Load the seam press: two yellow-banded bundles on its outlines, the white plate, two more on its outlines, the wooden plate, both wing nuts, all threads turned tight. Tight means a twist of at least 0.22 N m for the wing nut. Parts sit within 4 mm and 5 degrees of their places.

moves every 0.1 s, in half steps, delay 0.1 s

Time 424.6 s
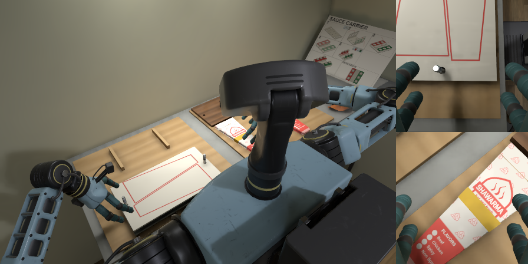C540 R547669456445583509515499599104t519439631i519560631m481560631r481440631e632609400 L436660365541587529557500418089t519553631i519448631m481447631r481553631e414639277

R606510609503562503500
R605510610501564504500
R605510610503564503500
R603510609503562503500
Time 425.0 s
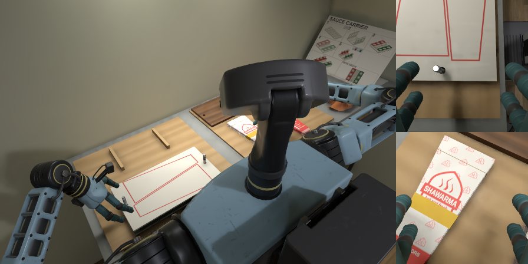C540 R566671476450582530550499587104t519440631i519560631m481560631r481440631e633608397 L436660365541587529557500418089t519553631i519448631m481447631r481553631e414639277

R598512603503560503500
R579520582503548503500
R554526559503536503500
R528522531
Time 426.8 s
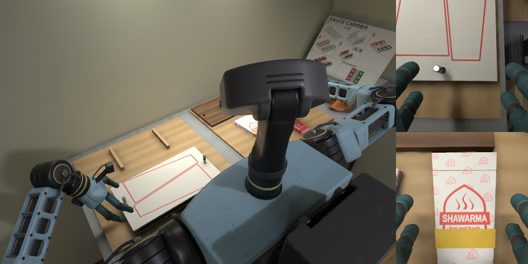C540 R587677499466580549582500557095t519445632i519555631m481556631r481444631e630611403 L436660365541587529557500418089t519553631i519448631m481447631r481553631e414639277

R506528500t500500499i500498500m500498500r500502500
R501518499t500505500i500492501m500492501r500508501
R500508497t500501500i500498500m500499500r500501500
Rt500505500i500492500m500493500r500507500
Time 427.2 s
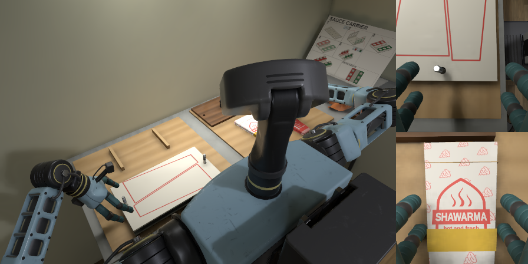C540 R587681500466580549582500557079t519451631i519546631m481547632r481453632e630612404 L436660365541587529557500418089t519553631i519448631m481447631r481553631e414639277

Rt500504500i500492500m500492500r500508500
Rt500506500i500491500m500490500r500510500
Rt500505500i500493500m500490500r500510500
Rt500499500i500506500m500499500r500501500
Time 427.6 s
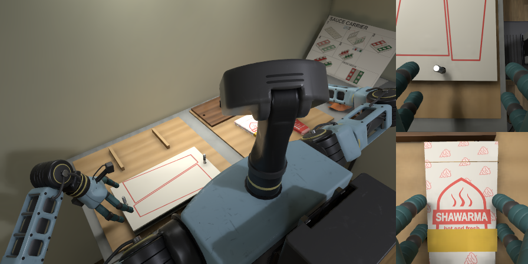C540 R587682500466580549582500557065t519457631i519538631m481546631r481454631e630612404 L436660365541587529557500418089t519553631i519448631m481447631r481553631e414639277

Rm500499500r500501500
Rm500498500
Rr500502500
Rm500497500r500503500
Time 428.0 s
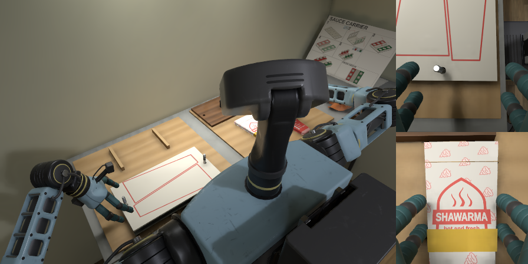C540 R587682500466580549582500557073t519455631i519544631m481547631r481453631e630612404 L436660365541587529557500418089t519553631i519448631m481447631r481553631e414639277

R501498499
Rm500496500r500504500
hold
Rr500504500
Rm500496500r500505500
Rm500495500
hold
R500484497r500505500
R500462497
R486440488500496500500m500494500r500506500
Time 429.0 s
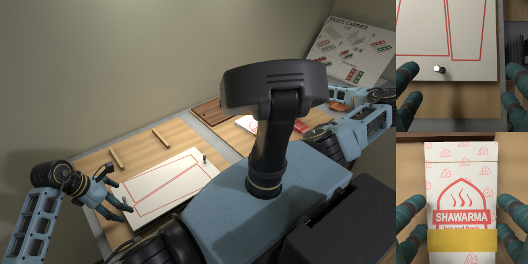C540 R588681500466580549582500557074t519455631i519545631m481546631r481454631e630612404 L436660365541587529557500418089t519553631i519448631m481447631r481553631e414639277

R463432469500486500500 L499500496
R429438446500474500500
R398454422500464500500r500506500
R378468409500458500500m500493500e505500490
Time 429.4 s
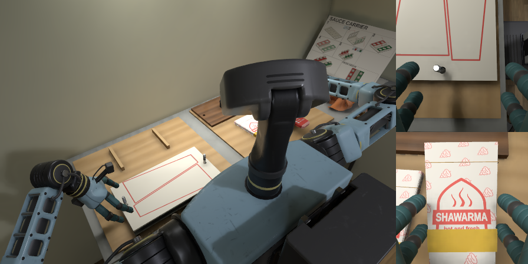C540 R580670494462580546577500564074t519455631i519545631m481546631r481454631e631609401 L436660365541587529557500418089t519553631i519448631m481447631r481553631e414639277

R368476401500454500500r500507500e503502494
R365478398500452500500e497508506
R365478398499450501500e492514518
R365478398499450501500
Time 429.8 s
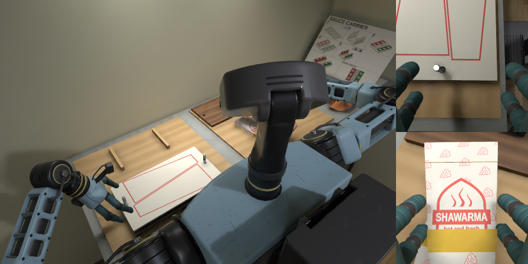C540 R557666477452580535557499582074t519455631i519545631m481546631r481454631e632608399 L435660365541587529557500418089t519553631i519448631m481447631r481553631e414639277

R364478400499450501500
R363480398499452501500m500492501r500508501
R363478398499452501500
R364478397499452501500
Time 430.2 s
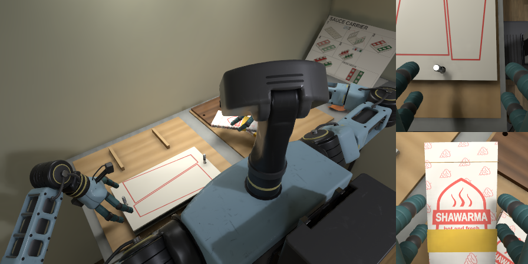C540 R533662460444581519531499595074t519455631i519545631m481546631r481454631e629613405 L435660365541587529557500418089t519553631i519448631m481447631r481553631e414639277

R365476398499452501500m500492500r500508500
R365478401500452500500
R365482401500452500500r500509500
R364488400501452501500m500491500
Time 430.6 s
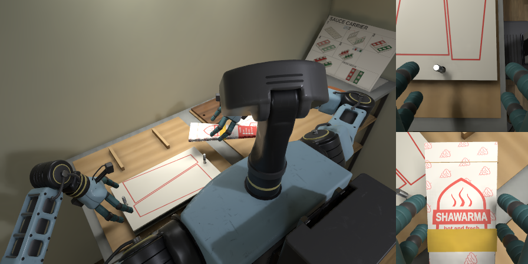C540 R510659442441581502503500600074t519455631i519545631m481546631r481454631e617623418 L435660365541587529557500418089t519553631i519448631m481447631r481553631e414639277

R365494398500452503500e366550561
R365498398500452503500e356536551
R365498398499452501500e347530538
R364498400499454501500r500509500e339522523
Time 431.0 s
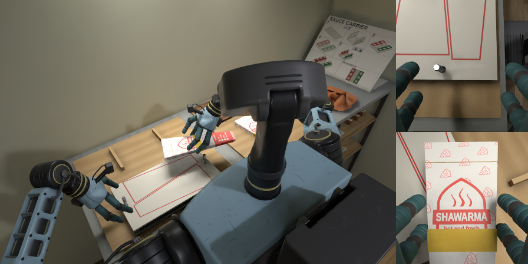C540 R486658424443581485474500597074t519455631i519545631m481546631r481454631e594633430 L435661365541587529557500418089t519553631i519448631m481447631r481553631e414639277

R365498401499454501500
R379514410501458501500m500490500
R405538427501466501500r500510500
R438558454500478503500
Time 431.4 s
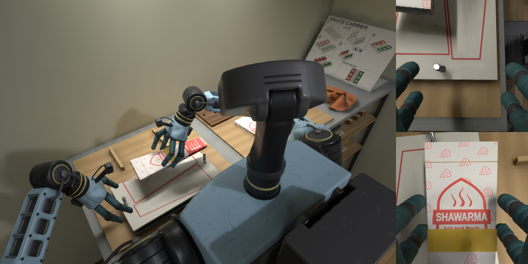C540 R463659407450581470449500586074t519455631i519545631m481546631r481454631e566636432 L435661364541587529557500418089t519553631i519448631m481447631r481553631e414639277

R471568478
R492558494
R503534500
hold
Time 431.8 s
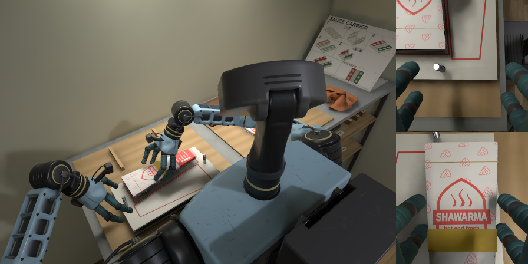C540 R457669403452581466443500582074t519455631i519545631m481546631r481454631e558640430 L435661364541587529557500418089t519553631i519448631m481447631r481553631e414639277

R503502500
Rm500489500r500511500
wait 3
R504498502
hold
hold
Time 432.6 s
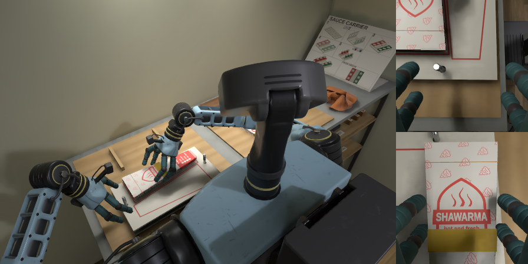C540 R457670403451581466443500582074t519455631i519545631m481546631r481454631e559641430 L435661364541587529557500418089t519553631i519448631m481447631r481553631e414639277

hold
R504514502m500488500
R504526502
R504524502r500512500
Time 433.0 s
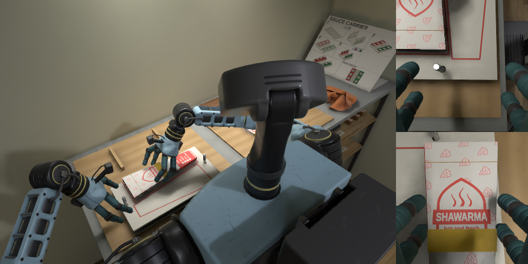C540 R457671403451581466443500582074t519455631i519545631m481546631r481454631e559641430 L435661364541587529557500418089t519553631i519448631m481447631r481553631e414639277

hold
Rm500488499r500512499
hold
hold
Rt500488500i500512500m500501502r500499502 Lt500507500i500492500m500493500r500507500
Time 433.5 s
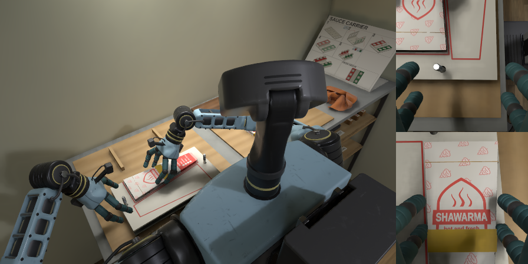C540 R457674404451580466443500582074t519455631i519545631m481545631r481454631e560643429 L435661364541587529557500418089t519553631i519448631m481447631r481553631e414639277

Rt500485500i500515500m500507503r500493503
Rm500509502r500491502 Lt500506500
Rm500510500r500490500
Rm500509499r500491499
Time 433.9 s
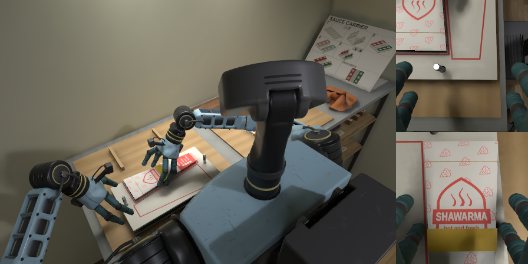C540 R457674404451581466443500582101t519441631i519558632m481552633r481448633e560643429 L435661364541587529557500418103t519560631i519440631m481440631r481560631e414639277

hold
Rm500504499r500496499
Rm500502499r500498499
R506482500 L512500513500492500500
R508456503500502500500 L528500539503476500500
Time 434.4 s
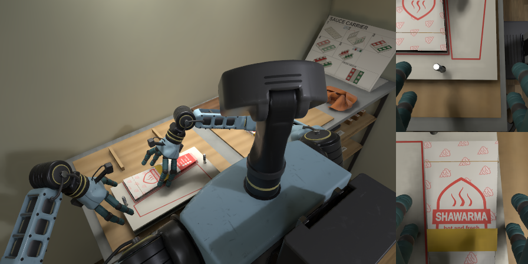C540 R457674404451581466443500582103t519440631i519559631m481559632r481440632e560643429 L435661364541587529557500418104t519560631i519439631m481440631r481560631e414639277

R533440521500508500500 L548502573506454500500
R570442547500518500500 L568504603506434500500
R605456569501528499500 L581504624507422499500
R623466583501532499500 L589504635510416499500e518560641
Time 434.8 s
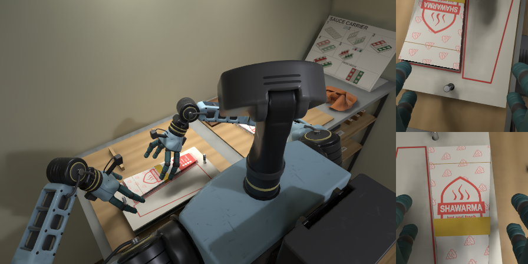C540 R462666407450581469447500585103t519440631i519559631m481560631r481440631e564639431 L441662375533586538574501433104t519560631i519439631m481440631r481560631e414644285

R628472586500534497500 L591502637510414499500e535556658
R628472586499534499500 L591502637513412499500e554544673
R628474586499534499500 L591502637511412500500e572528678
R628474586500534497500 L592502638511412500500e578494679
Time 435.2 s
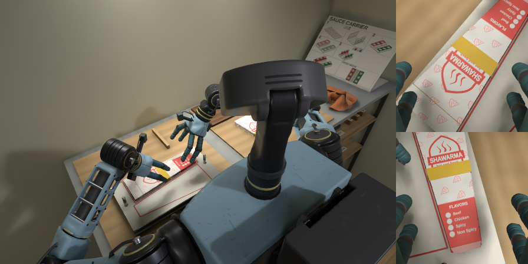C540 R483660422445581480465500594103t519440631i519559631m481560631r481440631e588635431 L455663399510585552597502477104t519560631i519439631m481440631r481560631e419653311

R628474586500534497500 L594502637511412500500e579450674
R628474586500534497500 L591502637511412500500e587416665
R627472587500534497500 L579502621511422500500e592404641
R625472586500534497500 L563500597510436502500e588412607
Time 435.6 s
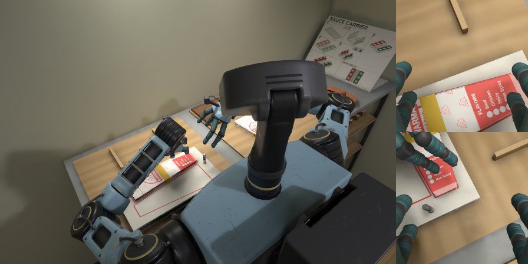C540 R505656438442581491485500599103t519440631i519559631m481560631r481440631e609627424 L471664424482582554595502530104t519560631i519440631m481440631r481560631e433648342

R612474574500532497500 L540498564508458500500e567432569
R588480557501526499500 L520498531506478500500
R558486539501518499500 L505498509
R529492520
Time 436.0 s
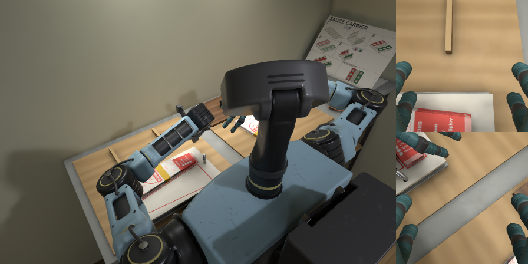C540 R525652452442582502504500600103t519440631i519559631m481560631r481440631e623618413 L479664438465580549582501557104t519560631i519440631m481440631r481560631e445635357

hold
hold
hold
hold
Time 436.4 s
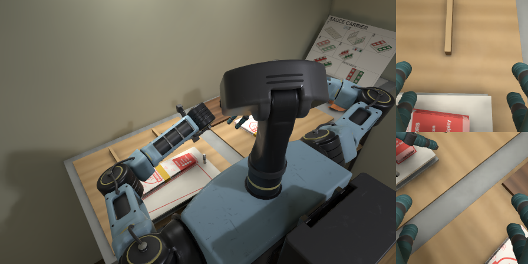C540 R529651455443582505508500600103t519440631i519559631m481560631r481440631e625617411 L479664438465580549582500557104t519560631i519440631m481440631r481560631e445635357

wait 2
R497498494
hold
R497498494
hold
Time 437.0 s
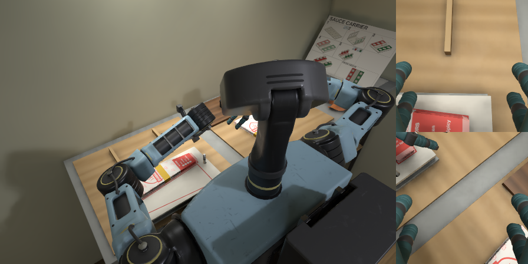C540 R529651454443582505508500600103t519440631i519559631m481560631r481440631e625617411 L479664438465580549582500557104t519560631i519440631m481440631r481560631e445635357

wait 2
B500498500
B499492500
B497482499
B494471499
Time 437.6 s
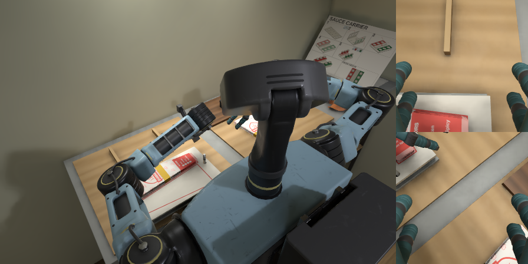C540 R529651455443582505508500600103t519440631i519559631m481560631r481440631e626617412 L480664438465580549582500557104t519560631i519440631m481440631r481560631e447635358

B493462498
B492454498
B491448498
B490443498
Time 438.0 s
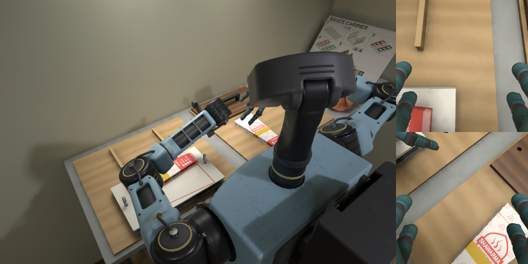C540 R545651461443582505509500600103t519440631i519559631m481560631r481440631e640616418 L495664445465580550582500557104t519560631i519440631m481440631r481560631e461635365

B489442498
B489442498
B490445498
B491450498
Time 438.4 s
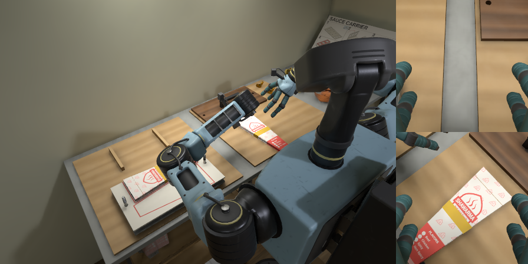C540 R568651472443582505509500600103t519440631i519559631m481560631r481440631e663616428 L519664456465580550583501556104t519560631i519440631m481440631r481560631e484635376

B492456498
B494464498
B495474499
B497485500
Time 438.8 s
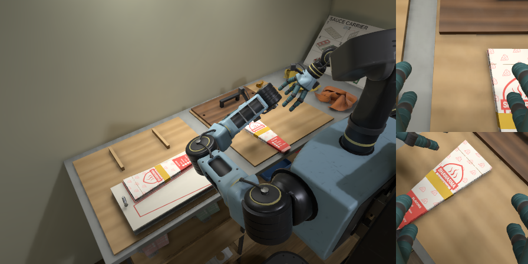C540 R587651480443582506510500600103t519440631i519559631m481560631r481440631e682617436 L537664465466580550583501556104t519560631i519440631m481440631r481560631e501635384

hold
hold
hold
hold
